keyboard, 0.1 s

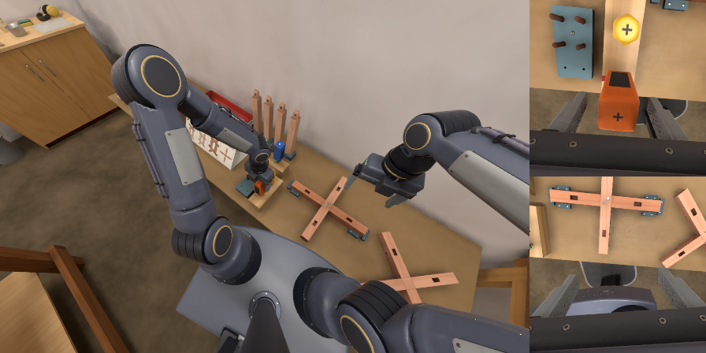R 277 431 202, 0 100 0, 87 0 -49, 100. L -21 653 357, 0 100 0, 78 0 -63, 76. Base. Camera 856, 0 86 51, 100 0 0

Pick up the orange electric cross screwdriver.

L> f9
